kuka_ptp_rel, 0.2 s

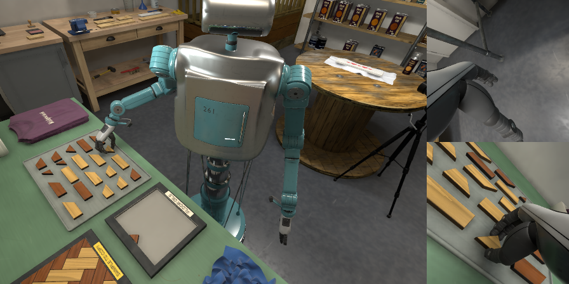R joints -46 9 52 100 61 -41 -31, 82 -563 821, 0 0 -100, 87 -50 0, 26, tips 15 26 124, 24 65 126, 6 69 126. L joints -15 14 0 55 1 -20 -1, 152 391 575, -34 24 -91, -94 -1 34, 96, tips 15 12 123, 21 -106 124, 4 -106 125. Torso joints 414. Base. Camera 835 100 1680, -74 -12 -66, -22 97 7

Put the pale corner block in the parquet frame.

R: PTP_REL {A1 -1.41, A2 -0.25, A3 1.12, A4 3.25, A5 -0.63, A6 -1.66, A7 2.39}
R: GRIP(10.8)
R: SET_thumb({thumb_x -0.1, thumb_y -1.3, thumb_z 0.9})
R: SET_middle({middle_x 0.0, middle_y 0.9, middle_z -0.3})
